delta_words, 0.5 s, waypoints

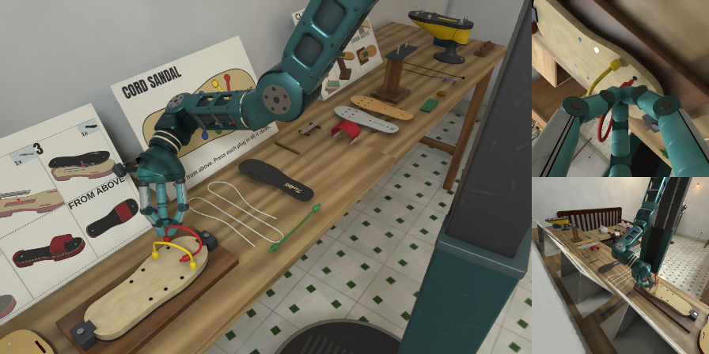R -208 581 577, 5 82 -57, 66 40 63, 0, tips 0 -6 154, 6 4 154, -8 5 153. Base. Camera 669, -1 62 79, 100 1 0

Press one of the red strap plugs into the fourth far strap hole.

R right 0t500511495i491495495m508495495 B500500500
